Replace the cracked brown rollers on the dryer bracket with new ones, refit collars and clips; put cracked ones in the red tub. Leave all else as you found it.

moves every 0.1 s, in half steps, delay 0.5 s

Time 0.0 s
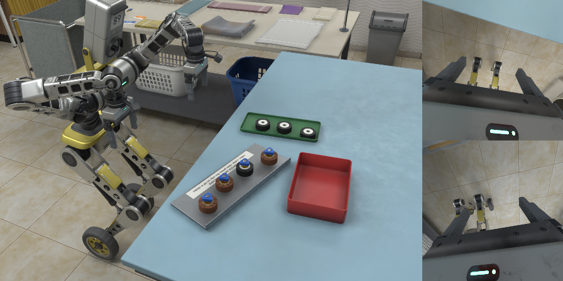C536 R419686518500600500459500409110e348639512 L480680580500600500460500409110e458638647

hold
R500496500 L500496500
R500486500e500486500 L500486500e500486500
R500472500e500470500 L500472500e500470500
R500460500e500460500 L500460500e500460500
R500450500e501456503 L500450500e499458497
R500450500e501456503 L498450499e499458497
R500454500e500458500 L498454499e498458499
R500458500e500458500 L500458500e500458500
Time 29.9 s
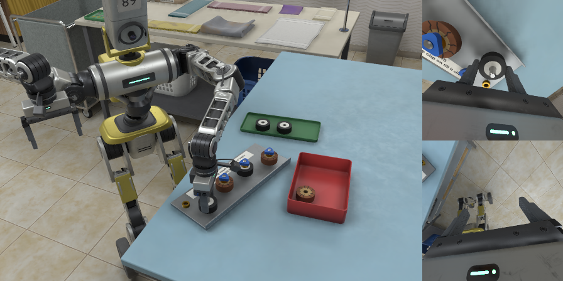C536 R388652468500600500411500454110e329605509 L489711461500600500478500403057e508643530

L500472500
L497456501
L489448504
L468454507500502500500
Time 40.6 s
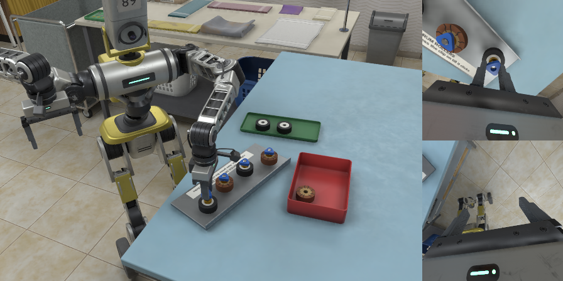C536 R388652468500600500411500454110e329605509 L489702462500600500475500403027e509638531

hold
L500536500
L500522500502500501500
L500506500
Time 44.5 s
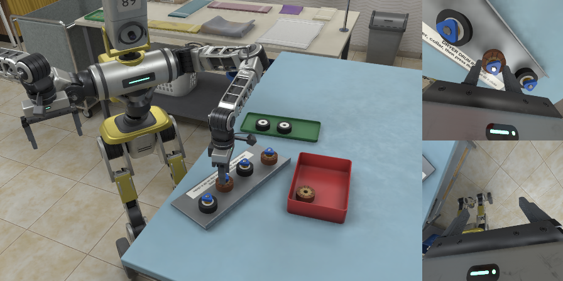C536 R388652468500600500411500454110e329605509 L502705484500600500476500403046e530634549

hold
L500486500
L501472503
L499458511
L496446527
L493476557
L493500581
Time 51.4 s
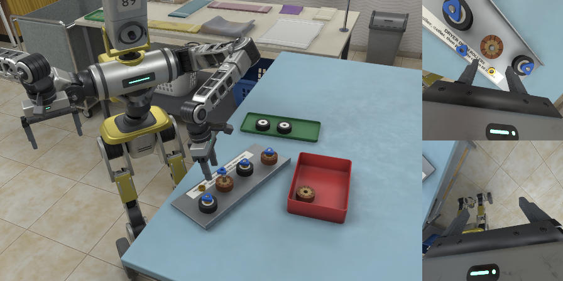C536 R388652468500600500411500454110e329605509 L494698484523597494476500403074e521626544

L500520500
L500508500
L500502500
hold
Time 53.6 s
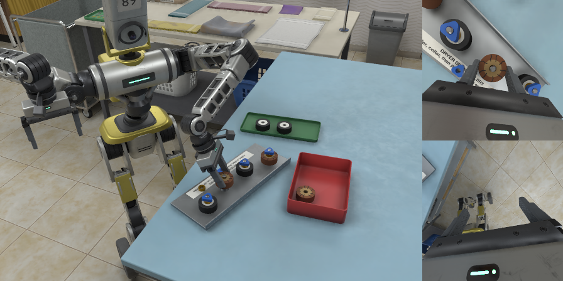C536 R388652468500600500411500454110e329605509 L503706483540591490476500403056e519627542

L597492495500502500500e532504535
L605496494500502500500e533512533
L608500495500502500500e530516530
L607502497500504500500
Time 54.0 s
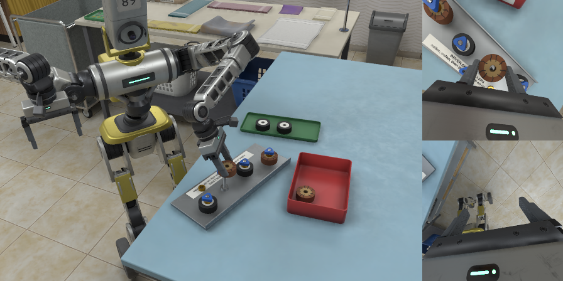C536 R388652468500600500411500454110e329605509 L506694483540591490476500403056e521622546

L607500497
L608498495
L608500495499502497500
L606500495499504497500
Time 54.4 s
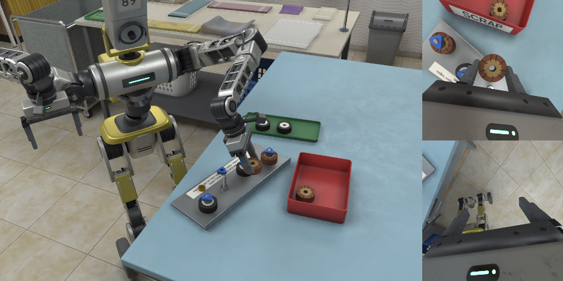C536 R388652468500600500411500454110e329605509 L528692482539592490474500403056e528623553

L605500496500504500500
L604502495
L595518496498502499500
L581536496499504497500
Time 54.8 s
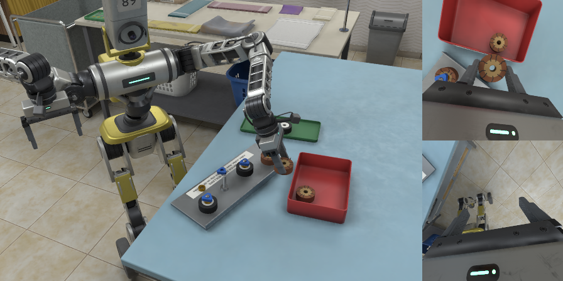C536 R388652468500600500411500454110e329605509 L554693481539591489472500404056e534629558

L551560495
L520578496
L502578496
L498564499
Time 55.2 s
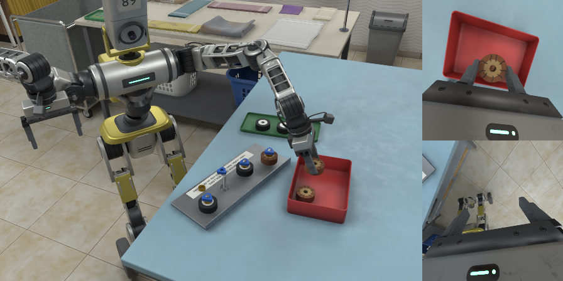C536 R388652468500600500411500454110e329605509 L574693480538592488471500404056e534634556

L497542501
L498522499500500500514
L500508500
hold
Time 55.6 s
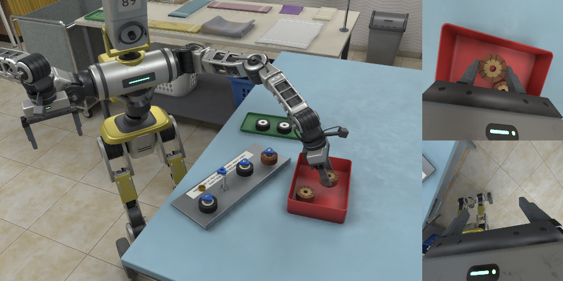C536 R388652468500600500411500454110e329605509 L584707479539591488469500405056e534644551

hold
hold
hold
L500480500
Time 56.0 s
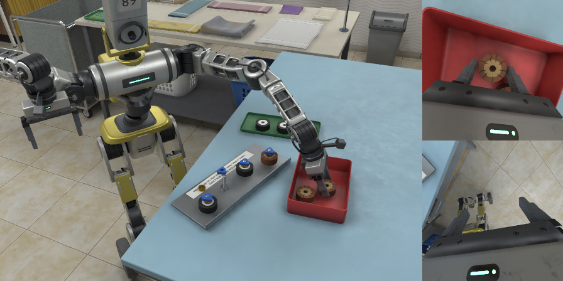C536 R388652468500600500411500454110e329605509 L583715479539591487469500405070e533649550

L500458500
L499432502
L498420510501498503500
L490430540502498505500e519444549
L480454572502498510500
L477476597505498513500
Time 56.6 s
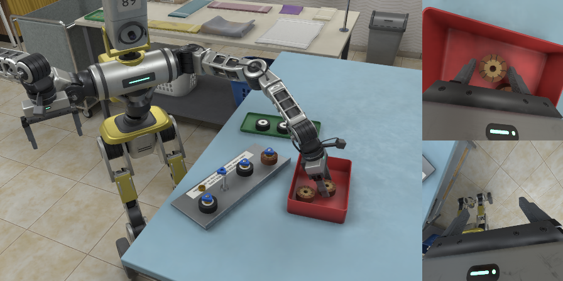C536 R388652468500600500411500454110e329605509 L583714479539591488469500405070e533648551

L474490603504498515500
L473500604504496515500
L472502606506496516504e525512602
L472502606507496514500
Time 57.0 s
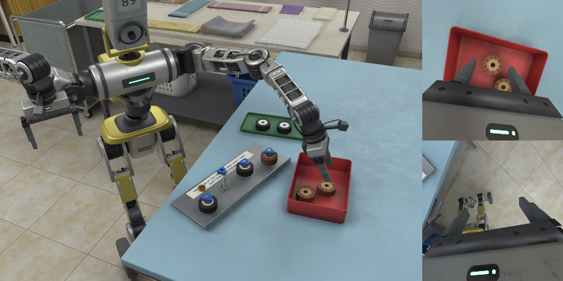C536 R388652468500600500411500454110e329605509 L582699482538592488470500405070e536639556

L472502606505496513500
L472504606504498515500
L472504606504498515500
L473502604504496515500
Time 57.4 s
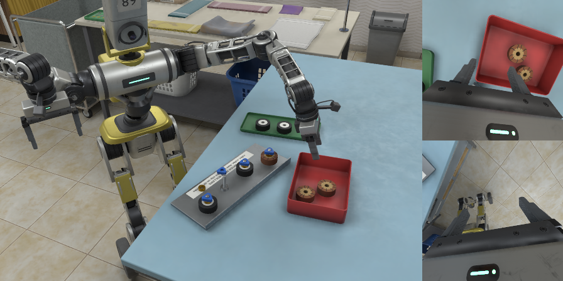C536 R388652468500600500411500454110e329605509 L577695507527596491472499404070e545635584

L473502604506496516500
L474506607506498516500
L475512605504498515500
L476524595505496513500
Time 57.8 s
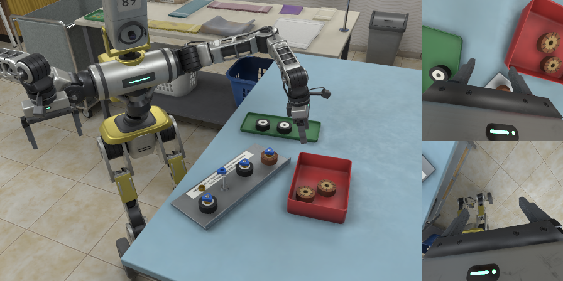C536 R388652468500600500411500454110e329605509 L572695527519598494474500404074e547639601

L479534578504496511500e467554555
L488536550504498506500
L496528522503500504500
L498518508
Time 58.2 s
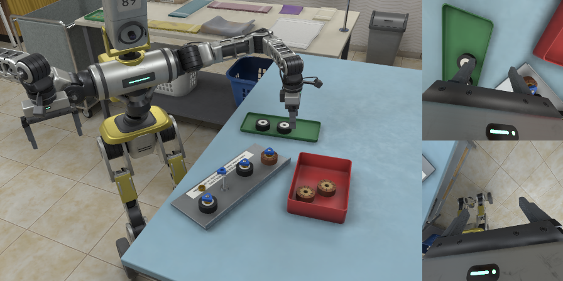C536 R388652468500600500411500454110e329605509 L565696552507600498476499403074e542652625

L499510502
hold
L500502500
hold
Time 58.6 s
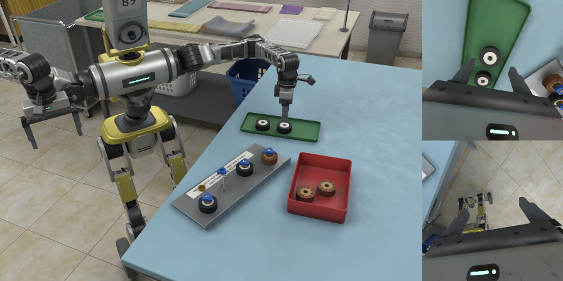C536 R388652468500600500411500454110e329605509 L562702566501600499478500403074e537660633

hold
L502516501
L502534501
L502542501
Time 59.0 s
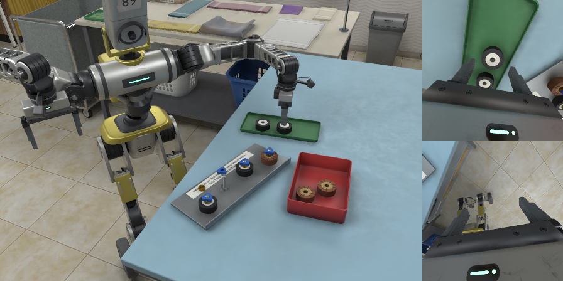C536 R388652468500600500411500454110e329605509 L562705567500600500478500403074e537660634

L500540500
L500530500
L501518498
L501508498
L500502500
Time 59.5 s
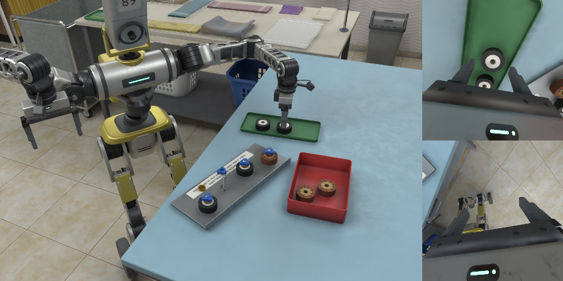C536 R388652468500600500411500454110e329605509 L562709567500600500478500403074e536660634

hold
L500500500500500500460
L500500500500500500460
L500500500500500500460
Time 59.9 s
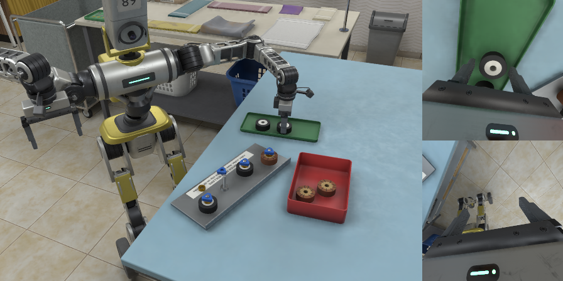C536 R388652468500600500411500454110e329605509 L562715567500600500478500403074e536660634

L500500500500500500490
L500500500500500500490
L500500500500500500490
hold
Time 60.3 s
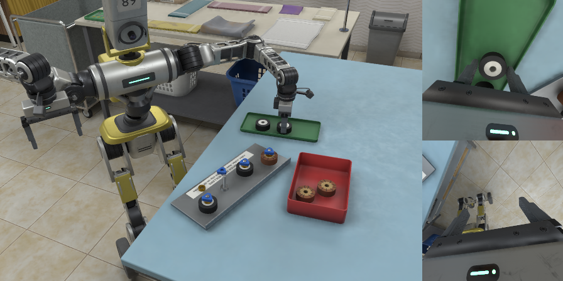C536 R388652468500600500411500454110e329605509 L562715567500600500478500403057e536660634

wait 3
L500476500
L498452499
L495430491
L487420481
L470426460
L456442438
L446464422
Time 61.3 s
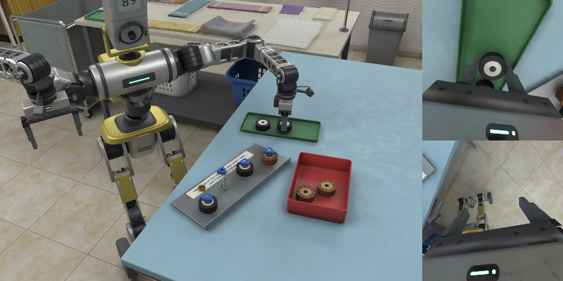C536 R388652468500600500411500454110e329605509 L562712567500600500478500403057e536660634

L440480415
L436492410
L435498408
L435500408e514452409
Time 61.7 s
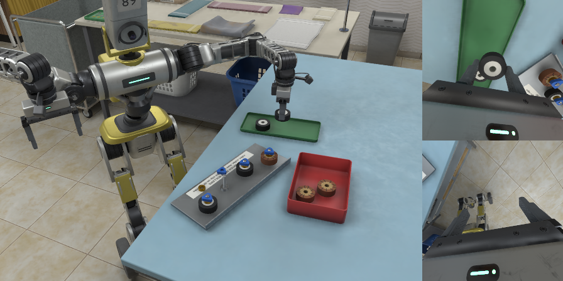C536 R388652468500600500411500454110e329605509 L556695559500600500478501403057e540654627

L435500408e506452406
L435500408e499456402
L437500409e492464399
L438500407e484470398
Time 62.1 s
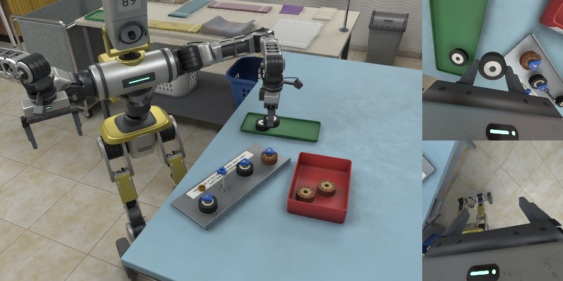C536 R388652468500600500411500454110e329605509 L542692539500600501478501403057e546643611

L436500406e477476399
L435498408e470480400
L436500410e463486403
L438504411e457494407
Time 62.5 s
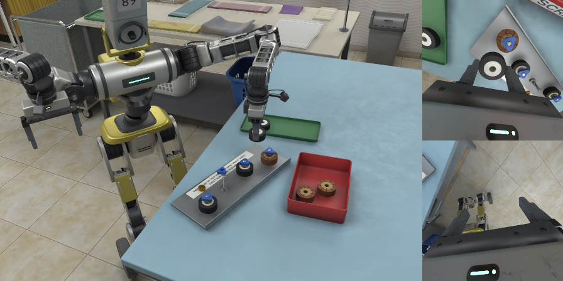C536 R388652468500600500411500454110e329605509 L529693522500600501478501403057e546636595

L442508416e454500414
L453512431
L466516451
L481516474
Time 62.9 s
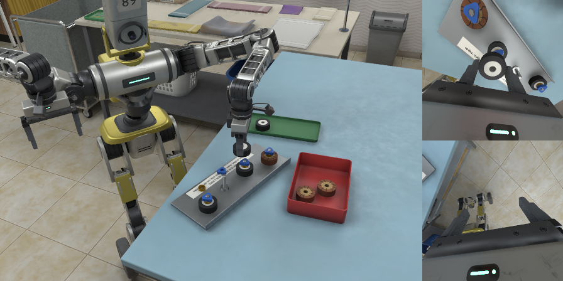C536 R388652468500600500411500454110e329605509 L515692502500600501478501403057e541630572

L494512489
hold
hold
hold
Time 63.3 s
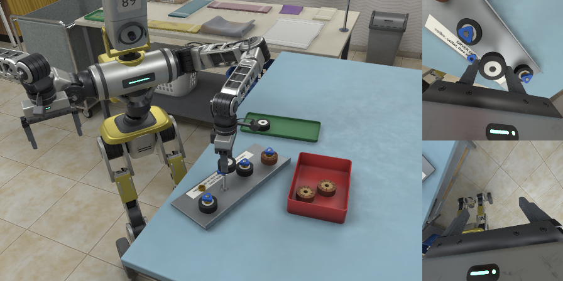C536 R388652468500600500411500454110e329605509 L503695486500600501478501403057e531630553

hold
hold
hold
L501498503
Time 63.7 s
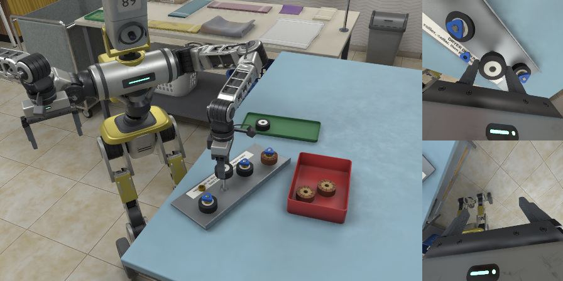C536 R388652468500600500411500454110e329605509 L502697483500600500478500403057e529631549

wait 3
L500510500
L499520497
L499530497
L500534500
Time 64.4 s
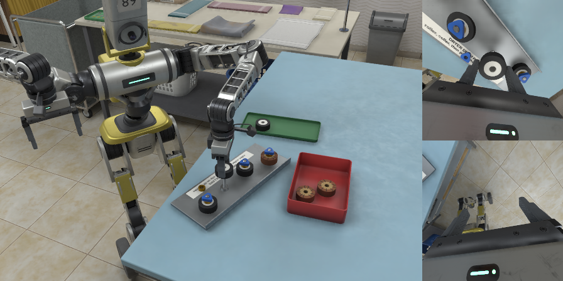C536 R388652468500600500411500454110e329605509 L502697484500600500478500403057e529631550

L501542503
L500546500
L500538500
L500522500
L500510500
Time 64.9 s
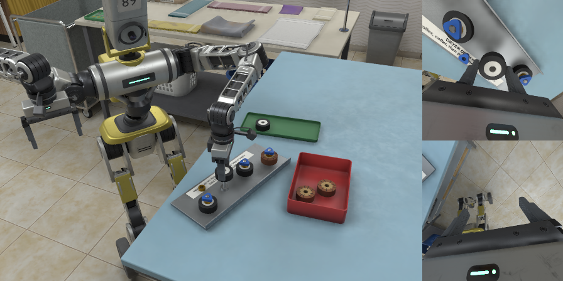C536 R388652468500600500411500454110e329605509 L502701483500600500478500403057e529633549

hold
L500500500
hold
L500500500500500500517
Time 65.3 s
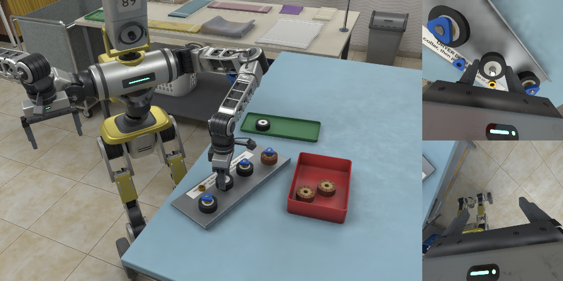C536 R388652468500600500411500454110e329605509 L502710483500600500478500403057e529637548

hold
hold
hold
L500498500
L500482500
